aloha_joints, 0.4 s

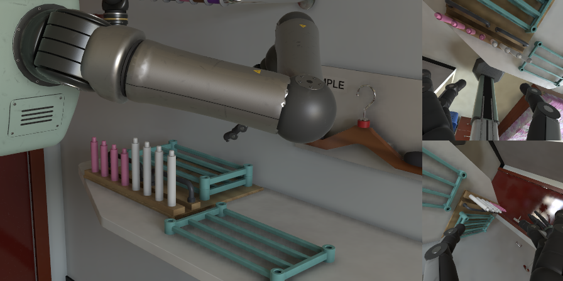R joints 66 56 -54 111 -70 30 21, 473 -102 282, -12 78 -61, -58 45 68, 99, tips 0 -61 146, 23 103 129, 0 56 147, -23 103 129. L joints 140 42 -126 122 -67 36 -84, 436 198 314, -7 -10 -99, 35 -94 7, 100, tips 0 61 146, 23 -102 129, 0 -57 147, -23 -102 129. Torso joints 805. Base. Camera -412 -1058 593, 66 71 -27, 74 -68 2
[2.449, 0.734, -2.192, 2.121, -1.176, 0.626, -1.472, 0.79, 0.000, 0.061, 0.146, 0.023, -0.102, 0.129, 0.000, -0.057, 0.147, -0.023, -0.102, 0.129, 1.152, 0.980, -0.947, 1.934, -1.223, 0.520, 0.370, 0.79, 0.000, -0.061, 0.146, 0.023, 0.103, 0.129, 0.000, 0.056, 0.147, -0.023, 0.103, 0.129, 0.805, 0.000, 0.000, 0.000]

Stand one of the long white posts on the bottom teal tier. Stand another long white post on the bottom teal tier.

[2.373, 0.819, -2.205, 2.147, -1.106, 0.575, -1.198, 0.59, 0.000, 0.051, 0.145, 0.023, -0.103, 0.129, 0.000, -0.039, 0.147, -0.023, -0.103, 0.129, 1.217, 0.891, -1.044, 1.968, -1.244, 0.399, 0.227, 0.58, 0.000, -0.050, 0.145, 0.023, 0.103, 0.128, 0.000, 0.039, 0.146, -0.023, 0.103, 0.128, 0.807, 0.000, 0.000, 0.000]
